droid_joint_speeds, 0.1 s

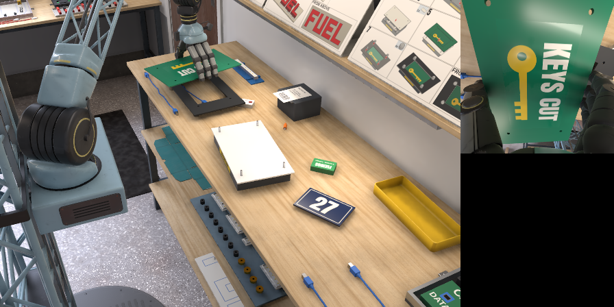R joints -54 47 -6 77 2 59 123, 571 604 95, 1 -5 -100, 27 -96 5, 152, tips 0 -104 168, 30 101 171, 0 102 171, -30 102 171. Torso joints 487. Camera 98 -1019 869, 29 77 -57, 93 -37 -2

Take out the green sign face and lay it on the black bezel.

[-0.10, 0.23, -0.05, -0.45, 0.10, 0.24, 0.36, 0.00, 0.000, -0.007, -0.012, 0.000, 0.000, 0.000, 0.000, 0.000, 0.000, 0.000, 0.000, 0.000, 0.000]
